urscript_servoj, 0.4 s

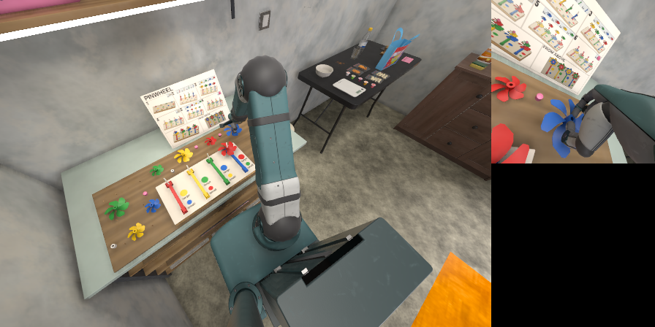R joints 15 34 110 -2 0, 617 -134 83, 0 -1 -100, 97 -25 1, 4, tips 18 33 107, 19 59 108, 7 45 62. Torso joints 613. Base. Camera 1 138 752, 48 -27 -84, -49 -87 0
servoj([0.2613, 0.5931, 1.9255, -0.0291, -0.0073])
rq_move(245)
set_thumb([0.018, 0.033, 0.107])
set_index([0.019, 0.059, 0.108])
set_middle([0.007, 0.045, 0.062])
set_torso([0.613])
set_base([0.000, 0.000, 0.0000])

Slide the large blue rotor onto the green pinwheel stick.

servoj([0.1336, 0.4110, 2.1097, -0.0198, -0.0034])
rq_move(255)
set_thumb([0.018, 0.039, 0.104])
set_index([0.019, 0.054, 0.106])
set_middle([0.007, 0.044, 0.063])
set_base([0.000, 0.000, 0.0004])
